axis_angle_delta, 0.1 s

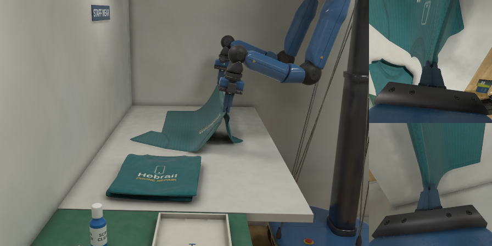R 519 -317 176, 17 0 -99, 99 0 17, 4. L 518 309 176, 17 0 -99, -99 0 -17, 5. Base. Camera 621 1883 559, 4 -96 -27, -100 -4 0

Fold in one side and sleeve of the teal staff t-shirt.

right position: 0.0 0.0 0.6; rotation: 0.50 -0.87 0.01 0.1; gripper: 0.6
left position: 0.0 0.0 0.7; rotation: 0.14 -0.99 -0.03 0.5; gripper: 0.0
base: 0.0 0.0 0.0
